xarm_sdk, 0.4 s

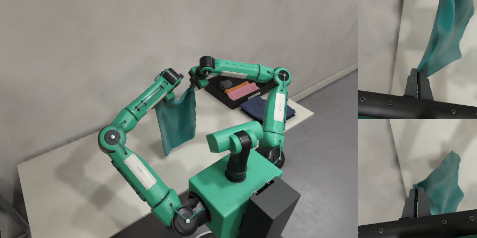R 594 -218 1275, 53 1 -85, -85 0 -53, 4. L 596 -10 1283, 53 0 -85, -85 0 -53, 3. Base. Camera -315 505 2039, 63 -43 -65, -59 -81 -3
right.set_servo_cartesian([593.9, -217.7, 1275.1, -148.2, 0.3, -90.0])
right.set_gripper_position(30)
left.set_servo_cartesian([596.1, -10.0, 1283.1, -147.8, 0.2, -89.8])
left.set_gripper_position(25)
base.move(0.0, 0.0, 0.0)

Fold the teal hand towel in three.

right.set_servo_cartesian([595.1, -214.5, 1275.1, -148.3, 0.2, -90.1])
right.set_gripper_position(29)
left.set_servo_cartesian([597.2, -6.8, 1282.7, -147.8, 0.0, -89.9])
left.set_gripper_position(39)
base.move(-4.8, -5.2, -1.2)
